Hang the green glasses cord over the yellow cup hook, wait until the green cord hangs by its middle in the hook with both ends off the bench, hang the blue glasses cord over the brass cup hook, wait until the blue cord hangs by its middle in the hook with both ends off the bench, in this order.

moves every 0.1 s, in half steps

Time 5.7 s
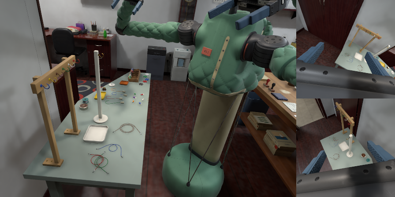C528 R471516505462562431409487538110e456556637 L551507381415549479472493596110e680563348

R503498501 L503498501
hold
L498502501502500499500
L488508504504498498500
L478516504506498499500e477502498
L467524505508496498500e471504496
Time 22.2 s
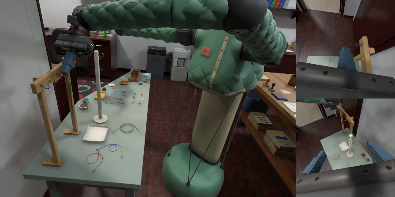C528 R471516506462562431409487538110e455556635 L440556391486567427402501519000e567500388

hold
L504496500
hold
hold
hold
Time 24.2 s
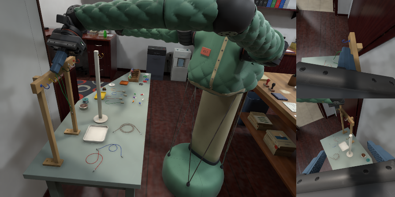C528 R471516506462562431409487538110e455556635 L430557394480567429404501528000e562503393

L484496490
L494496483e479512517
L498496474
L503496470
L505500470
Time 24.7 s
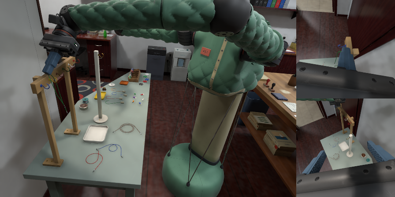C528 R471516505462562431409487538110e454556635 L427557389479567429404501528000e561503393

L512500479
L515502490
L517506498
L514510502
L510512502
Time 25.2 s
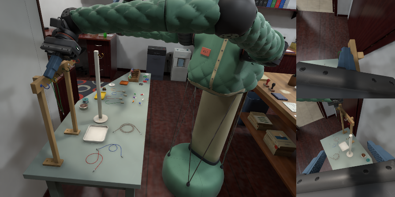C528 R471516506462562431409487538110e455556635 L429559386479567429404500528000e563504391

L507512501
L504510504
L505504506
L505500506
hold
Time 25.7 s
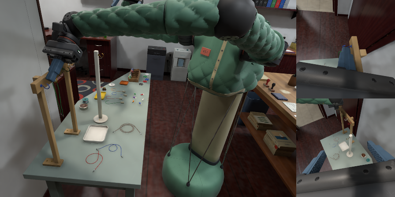C528 R471516505462562431409487538110e455556635 L430561387479567429404500528000e563505390

hold
hold
hold
hold
hold
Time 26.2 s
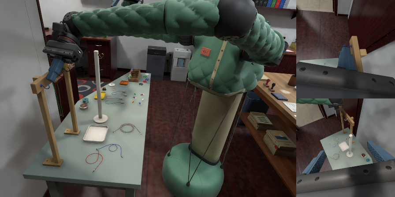C528 R471516505462562431409487538110e455556635 L430561387479567429404500528000e563505390

hold
hold
L504496500500500500510
L504496500500500500509
hold
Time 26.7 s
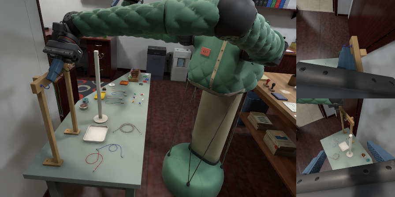C528 R471516505462562431409487538110e455556635 L430561387479567429404501528000e563505390

hold
hold
hold
hold
hold
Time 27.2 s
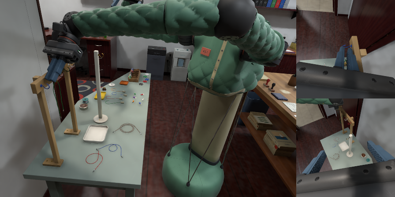C528 R471516505462562431409487538110e455556635 L430561387479567429404501528008e563505390

hold
hold
hold
hold
hold
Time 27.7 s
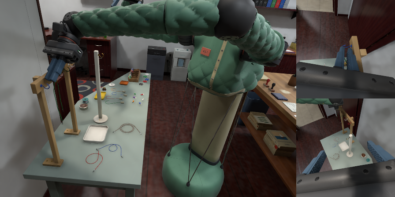C528 R471516505462562431409487538110e455556635 L430561387479567429404501528008e563505390

hold
hold
hold
hold
hold
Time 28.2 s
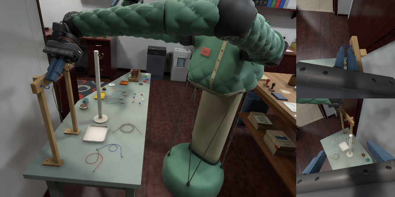C528 R471516505462562431409487538110e455556635 L430561387479567429404501528008e563505390

hold
hold
hold
hold
L516486501
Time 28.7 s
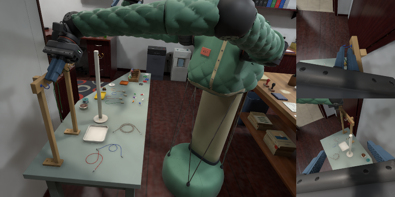C528 R471516505462562431409487538110e455556635 L430561387479567429404501528008e563505390

L533476504
L556468514
L573470526
L581472533
L579472537
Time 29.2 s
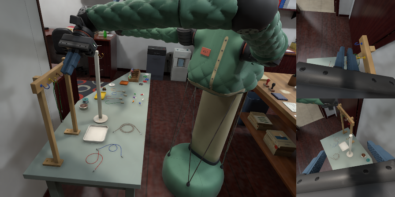C528 R471516505462562431409487538110e455556635 L444555392479567429404500529008e573498384

L560480530
L543486519500498500500e508490498
L522494509
hold
L504498500
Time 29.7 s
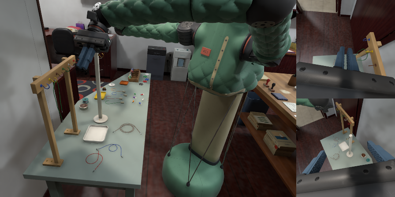C528 R471516506462562431409487538110e455556636 L453553396479567428404500528008e578494382

L504496500
hold
hold
hold
L505496502
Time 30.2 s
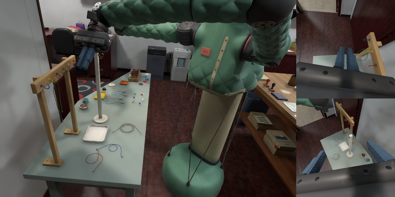C528 R471516505462562431409487538110e455556635 L453552396479567429404500528008e578494382

hold
hold
hold
hold
R499490512500504500500 L508508503500502500540
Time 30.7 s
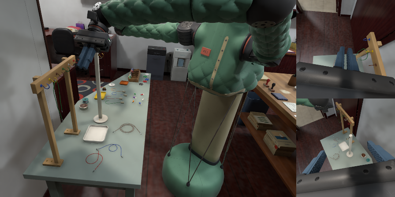C528 R471516505462562431409487538110e455556635 L453552397479567429404500528008e578494382

R494482528500508500500 L513520507498504501540
R487472549500512500500 L521538514498506501540
R483466564501516502500 L526552521498506501540
R481464570501518502500 L530560523496508502540
R483466564500516500500 L530560523497508504540
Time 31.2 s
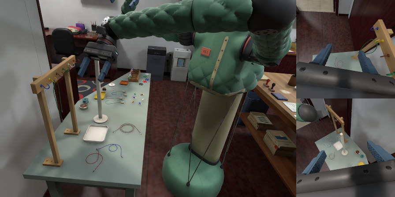C528 R467510518455562436414487548110e464549650 L457563401475565428406500533070e579498379

R481468561500516500500 L529562521496508502540e490530494
R480466564500518500500e610412608 L529566521496508502500e487530496
R479462573500520500500e614420597 L531572527496508502500e485532496
R476458581500520500500e606440581 L536580527496510502500e487542493
R473458585500520500500e595456564 L538586530496512502500e486546494
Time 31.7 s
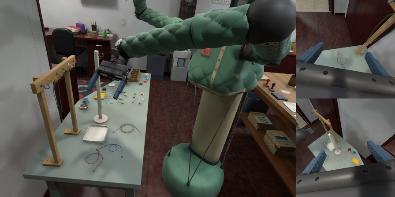C528 R460501539444562445424487563110e491530676 L466584408467562429409499541110e579505376

R471456589500522500500 L539594529496512502500e482548496
R471454589501524502500 L538590532496510502500
R473458585501524502500 L539594534496512502500
R478462576500520500500 L539590534496512502500e477552503
R485470559500516500500 L540592531495512503500e477552503
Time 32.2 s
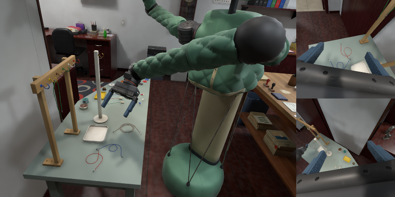C528 R452491560435562457437487577110e512523688 L475609416459559430414500551110e576516374

R489478541500510500500 L540592531495512503500e474556506
R497488521501506502500 L538592532496512502500e476560505
R502492508 L539590534496510502500e473560509
L535576529496510502500e476554510
L530566525496508502500e477546512
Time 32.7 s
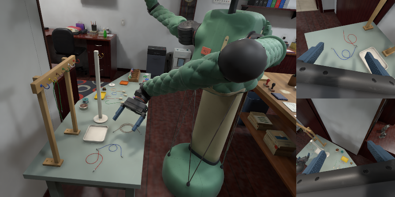C528 R450489565433562459440487579110e516521690 L483630424451555432419500558110e571530375

L521546516498506501500
L514528511499504503500
R504496500 L510512506
L506504504
hold
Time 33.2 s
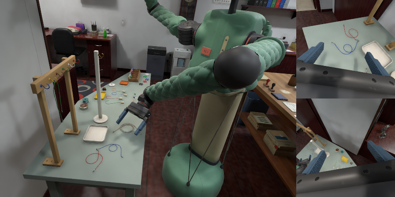C528 R450489565433562459440487579110e516521689 L486638427449554433421500561110e569535376

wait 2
L504496498
hold
R508494498 L503496496
R508492498
hold
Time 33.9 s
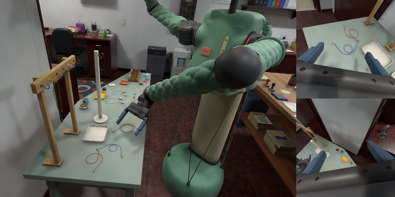C528 R451489564433562459440487579110e515521689 L486638426449554433421500561110e570535376

L502498499
hold
L503498501500500500460
L497504495498500501460
L490516485496498502460
L481534471494496505460e480528514
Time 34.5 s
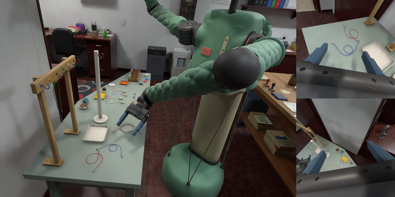C528 R451488564433562459440487579110e515521689 L485640425449553432420500560080e569537376

L471548461490494507460
L469554455488494508460
L469558455488494508476
L476550465490496507500e479550520
L487542478e480536519
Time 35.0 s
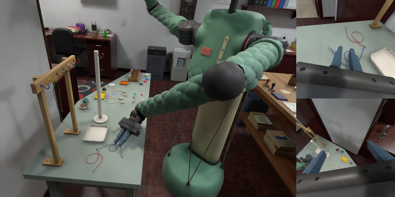C528 R451489564433562459440487579110e515521689 L477654414450543425417500556018e564548380

L495532489
L497526495
L499514498
L502506499
hold
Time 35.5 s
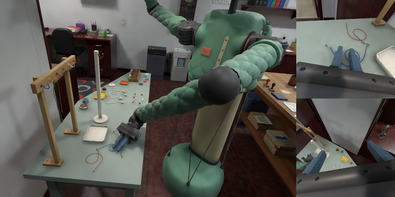C528 R451488565433562459440487579110e515521689 L476659413449542425417500556018e563552381

hold
L504504498502500499496
hold
hold
L504504498502500499496
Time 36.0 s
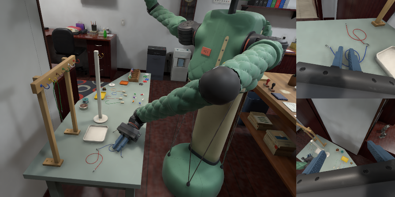C528 R451489564433562459440487579110e515521689 L476659413449542425417500556015e563552381

hold
L502504499502500499497
hold
L502504499502500499497
hold
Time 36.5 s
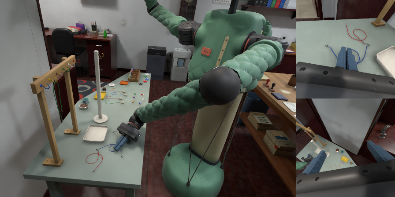C528 R451489564433562459440487579110e515521689 L476659413449542425417500556003e563552381

L502504499502500499497
hold
hold
hold
L503486501504496498500
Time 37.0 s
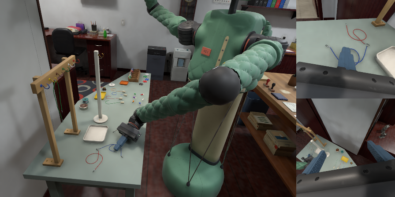C528 R451489564433562459440487579110e515521689 L476659413449542425417500556000e563552381

L503466501505494497500
L502434508505492497500e501462497
L502412517505490497500e500452500
L498392528508490498500e497440504
Re495500498 L497388530508490498500
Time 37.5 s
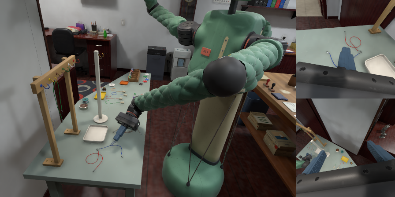C528 R451489564433562459440487579110e515522689 L475643416456547424413499550000e565542380

L497384535507488496500
L500394540507488496500
L499394547507490496500e486452521
L501396555507490496500e481452525
L505398563505488497500e477460530
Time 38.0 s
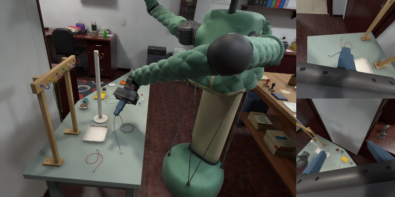C528 R451489564433562459440487579110e515521689 L474615427464553423409499542000e564527382

L505400569506488499500e471440544
L505406569506490499500e467414559
L505404569507490496500e469392572
L506404571507488496500e472388579
L505404569507488496500e479392582
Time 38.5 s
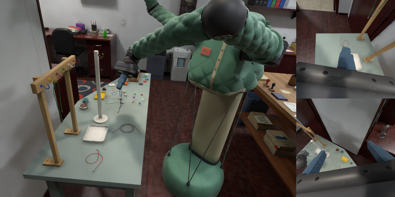C528 R451489565433562459440487579110e515521689 L475591445473558423405499532000e558503396

L505402569507488496500e486390588
L503402568507490496500e493388593
L490404565508488498500e494406590
L473410558508488498500e487448572
L455420545508490498500e478482554
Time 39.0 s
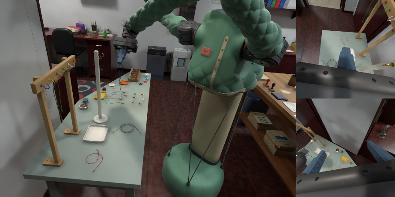C528 R451488565433562459440487579110e515521689 L473567463482564425403499523000e557478416

L446434531505492497500
L454454521504494498500
L470468513504496498500
L487482506
hold
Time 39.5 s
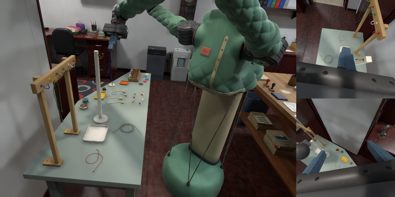C528 R451489564433562459440487579110e514521689 L462556468487567427402501518000e554476423

hold
L504496500
hold
hold
L503500501
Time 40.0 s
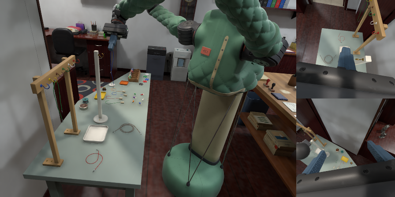C528 R451489564433562459440487579110e515521689 L462556468487567427402500518000e554476423

hold
hold
hold
hold
hold
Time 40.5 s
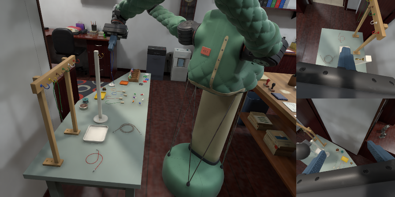C528 R451489564433562459440487579110e515521689 L462556468487567427402500518000e554477423

hold
hold
hold
hold
hold
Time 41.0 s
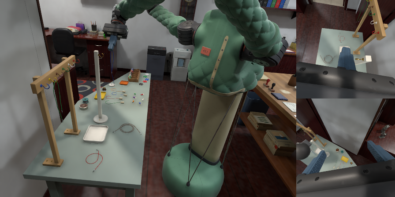C528 R451489564433562459440487579110e515521689 L462556468487567427402500518000e554477423

hold
hold
hold
hold
hold
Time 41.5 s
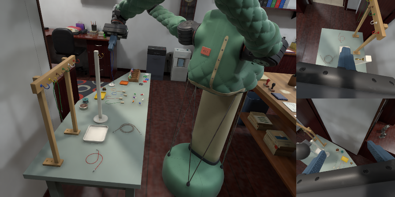C528 R451489564433562459440487579110e515521689 L462556468487567427402500518000e554477423

hold
hold
hold
hold
hold
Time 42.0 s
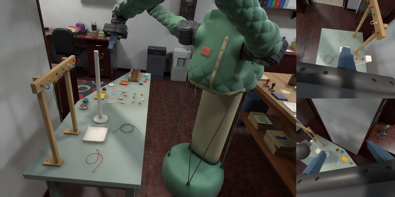C528 R451489564433562459440487579110e515521689 L462556468487567427402500518000e554477423

hold
hold
hold
hold
hold
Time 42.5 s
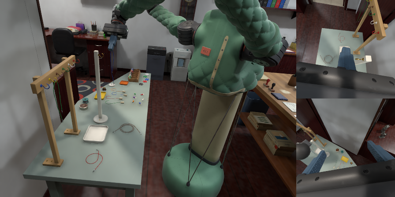C528 R451489564433562459440487579110e515521689 L462556468487567427402500518000e554477423

hold
hold
hold
hold
hold
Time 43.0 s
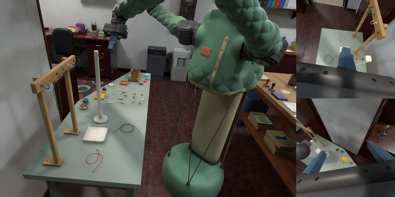C528 R451489564433562459440487579110e515521689 L462556468487567427402500518000e554477423

hold
hold
hold
hold
hold
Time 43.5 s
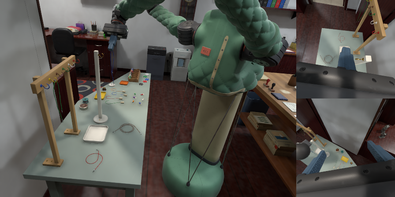C528 R451489564433562459440487579110e515521689 L462556468487567427402500518000e554477423

hold
hold
hold
hold
hold
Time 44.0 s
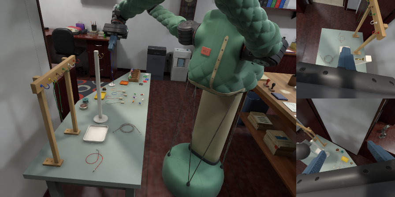C528 R451489564433562459440487579110e515521689 L462556468487567427402500518000e554477423

hold
hold
hold
hold
hold
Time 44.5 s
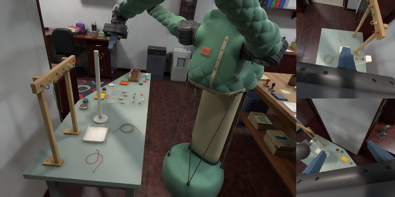C528 R451489564433562459440487579110e515521689 L462556468487567427402500518000e554477423

hold
hold
L494496501500498500500
L483496502
L472498503
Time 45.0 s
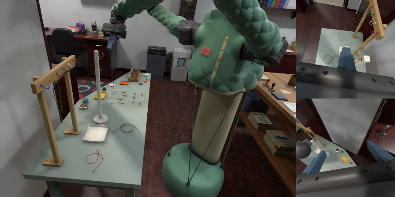C528 R451489564433562459440487579110e515521689 L460556468488567427401501517000e553477424

L465498502
L467498501
L474496502
L480494505
L485496510
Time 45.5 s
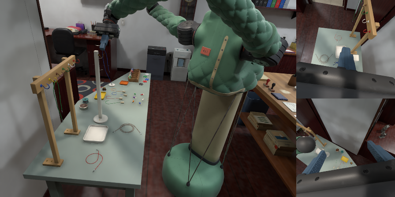C528 R451489564433562459440487579110e515521689 L452556469488567427401501517000e549480428

L490496516
L498498523
L503496528
L504496530
L505498529
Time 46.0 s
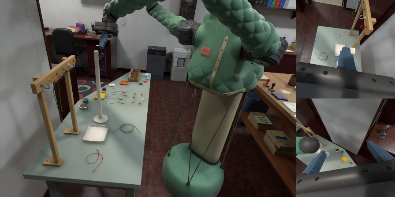C528 R451489564433562459440487579110e515521689 L450556475488567427401501517000e546481433

L506500526
L509502518
L511502508
L512506501
L510510497
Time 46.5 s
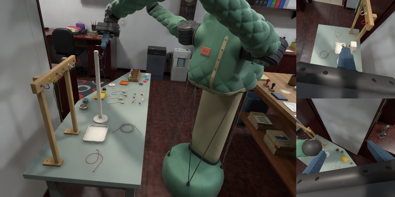C528 R451489564433562459440487579110e514521689 L451557479488567427401501517000e545481434

L509514500
L506514504
L506510504
L504504500
hold
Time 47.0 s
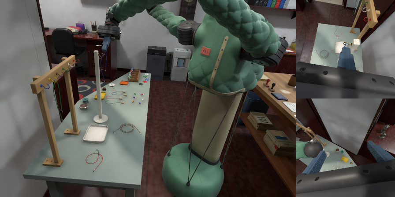C528 R451489565433562459440487579110e515521689 L452561479488567427401501517000e545482434

hold
L504498500
hold
hold
L504496500
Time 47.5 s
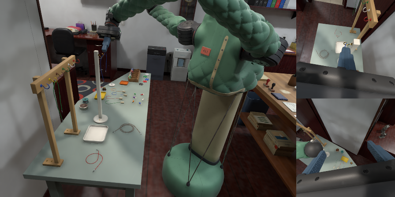C528 R451489564433562459440487579110e514521689 L452561479488567427401501517000e545483434

hold
L506494499
hold
L504496500
hold
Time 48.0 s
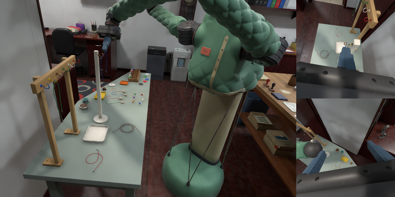C528 R451489564433562459440487579110e514521689 L453561479488567427401501517000e545482434

hold
hold
hold
hold
hold
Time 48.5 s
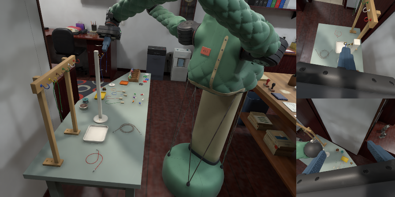C528 R451489564433562459440487579110e514521689 L452561479488567427401501517000e545482434

hold
hold
L504496500501500502510
L504496500501500502509
hold
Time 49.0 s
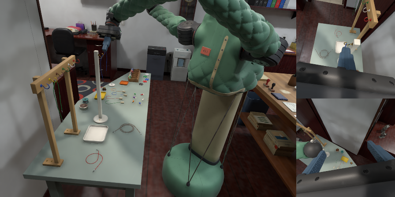C528 R451489564433562459440487579110e514521689 L453561479487567427401500517004e545482434

hold
hold
hold
hold
hold
